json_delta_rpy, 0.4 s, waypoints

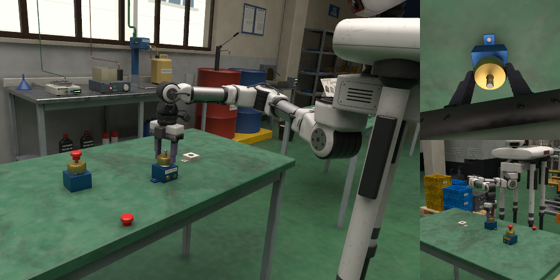R 744 126 77, 1 0 -100, -100 -8 -1, 54. Base. Camera 42 879 446, 55 -79 -28, -81 -59 8

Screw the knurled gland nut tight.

{"arm": {"position": {"x": 0.0, "y": 0.0, "z": -0.9}, "rotation": {"roll": 0.2, "pitch": 0.5, "yaw": -57.4}, "grip": 0.40}, "base": {"forward": -0.2, "left": -0.2, "turn_left": 0.0}}
